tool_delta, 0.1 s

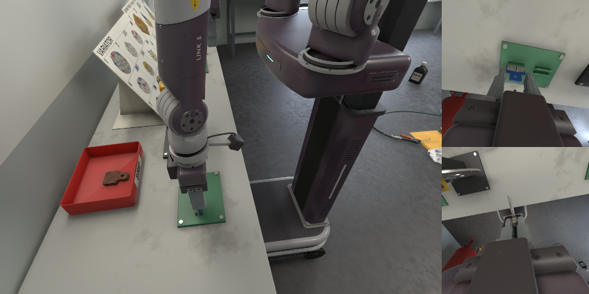R -37 242 742, 0 100 0, -10 0 100, 12. L -67 421 302, 0 100 1, -10 0 99, 40. Base. Camera 1303, -3 68 73, 100 4 0

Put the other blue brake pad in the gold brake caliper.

R500500500500500500488 L501500500500500500460 B500500500
